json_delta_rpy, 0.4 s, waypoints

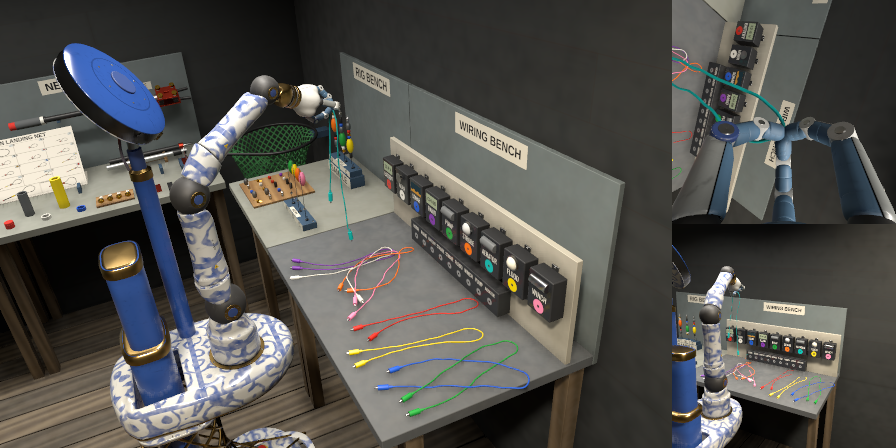R 495 176 1417, 83 34 -44, 52 -20 83, 0, tips 0 -8 134, 6 5 135, -8 4 132. Base. Camera -45 -1334 1930, 28 83 -49, 92 -37 -10

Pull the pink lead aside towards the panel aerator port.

{"arm": {"position": {"x": -0.6, "y": 3.3, "z": 14.0}, "rotation": {"roll": 0.1, "pitch": -1.0, "yaw": 0.0}, "thumb": {"thumb_x": 0.0, "thumb_y": 10.7, "thumb_z": -7.9}, "index": {"index_x": -15.2, "index_y": -9.1, "index_z": -13.0}, "middle": {"middle_x": 13.1, "middle_y": -6.3, "middle_z": -10.1}}}
